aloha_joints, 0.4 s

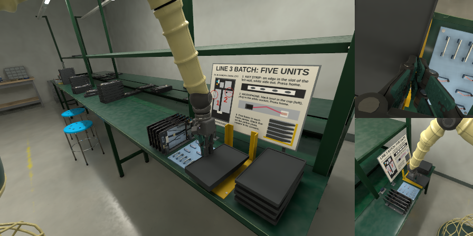R joints 119 2 -7 100 -6 -22 16, 723 -333 73, -5 -12 -99, 27 95 -13, 3. Torso joints 728. Camera 191 -614 503, 71 57 -41, 59 -80 -9
[2.080, 0.043, -0.121, 1.737, -0.113, -0.383, 0.281, 0.02, 0.728]

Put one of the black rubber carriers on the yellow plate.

[2.033, 0.044, -0.121, 1.714, -0.109, -0.355, 0.286, 0.00, 0.728]
